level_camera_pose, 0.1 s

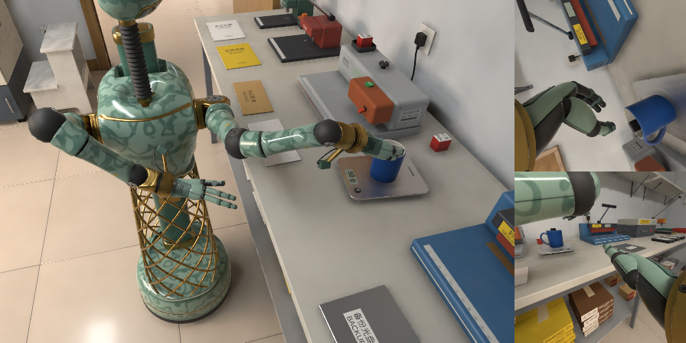R -108 719 694, 59 65 48, 74 -20 -65, 25, tips 47 87 63, 23 121 81, 4 128 85. L 303 597 720, 43 53 73, -86 0 50, 30, tips 12 -18 105, 18 -60 105, 4 -61 106. Camera 775, 0 68 73, 100 0 0
R473680423559565548574480435025t500500500i500500500m500500500 L576649430543553573414500550030t500500500i500500500m500500500

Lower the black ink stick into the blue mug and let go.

done
